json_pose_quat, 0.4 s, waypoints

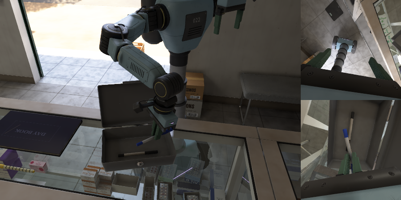R 472 -498 1084, -15 -9 -99, -99 8 14, 9. L 351 -67 1344, 0 0 -100, 0 -100 0, 110. Camera 977 -870 1660, -68 47 -57, 57 82 0
{"right": {"position": [0.472, -0.498, 1.084], "rotation": [0.084, 0.679, -0.729, -0.017], "gripper": 0.009}, "left": {"position": [0.351, -0.067, 1.344], "rotation": [0.000, 1.000, 0.000, 0.000], "gripper": 0.110}}

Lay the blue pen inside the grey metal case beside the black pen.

{"right": {"position": [0.427, -0.531, 1.051], "rotation": [0.121, 0.573, -0.810, -0.036], "gripper": 0.006}}
